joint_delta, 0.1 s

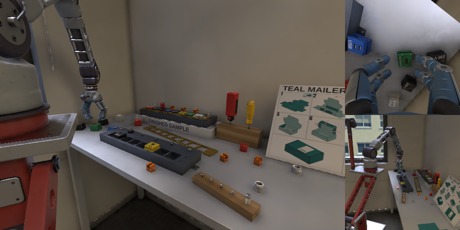R joints 16 53 97 0 30 -75, 784 -163 79, 0 0 -100, 52 86 0, 53, tips 18 -34 146, 18 35 147, -18 35 147, -18 -35 146. Torso joints 513. Camera -221 -188 324, 88 -39 -25, -41 -91 -1

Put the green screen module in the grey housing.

R494520479500502495499t500500500i500500500m500500500r500500500
